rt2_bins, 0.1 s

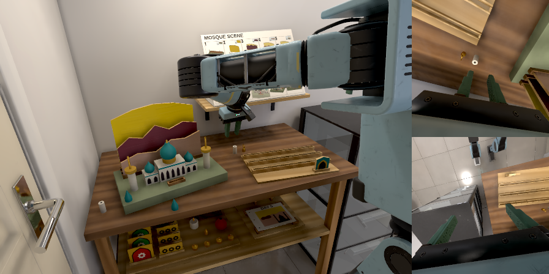R 341 -132 279, 0 0 -100, 0 100 0, 110. L 528 292 107, 30 0 -96, -8 100 -2, 32. Base. Camera -337 633 513, 88 -23 -41, -28 -96 -5

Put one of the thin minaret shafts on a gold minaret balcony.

0 128 128 128 128 128 128 0 131 123 119 129 125 120 189 128 128 128
